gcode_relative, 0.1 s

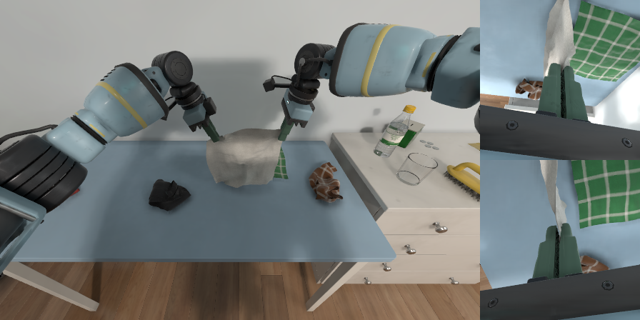R 657 -127 1044, 10 20 -98, 100 -1 10, 2. L 658 76 1040, 10 -37 -92, 99 4 9, 2. Base. Head 0 40. Camera 192 0 1340, 77 0 -64, 0 -100 0

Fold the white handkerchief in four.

T1 G91 G1 X-8.8 Y-0.4 Z-7.2 A-0.1 B-1.4 C0.0 S0.5
T2 G91 G1 X-8.7 Y-0.4 Z-6.6 A0.1 B-1.2 C0.8 S0.2
